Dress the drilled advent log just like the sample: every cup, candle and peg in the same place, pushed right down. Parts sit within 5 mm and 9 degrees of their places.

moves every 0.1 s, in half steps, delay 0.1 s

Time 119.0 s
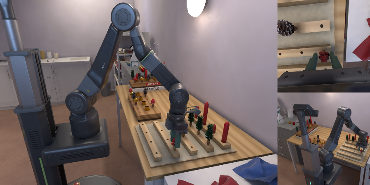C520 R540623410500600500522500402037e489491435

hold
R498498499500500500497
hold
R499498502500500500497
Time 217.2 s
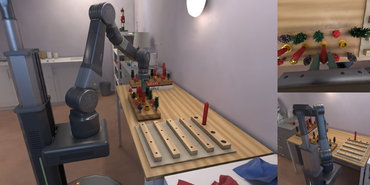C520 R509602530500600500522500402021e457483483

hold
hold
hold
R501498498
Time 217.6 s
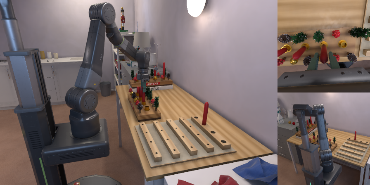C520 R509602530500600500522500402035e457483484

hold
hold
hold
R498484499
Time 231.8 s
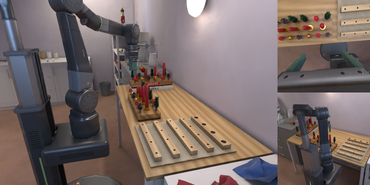C520 R492562504500600500522500403110e429473444

hold
hold
hold
hold
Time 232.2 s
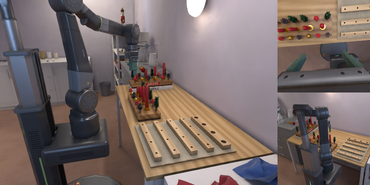C520 R492562503500600500522500403110e429473444

hold
hold
hold
hold
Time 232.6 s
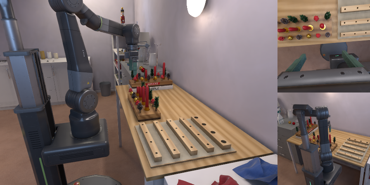C520 R492562503500600500522500403110e429473444

done
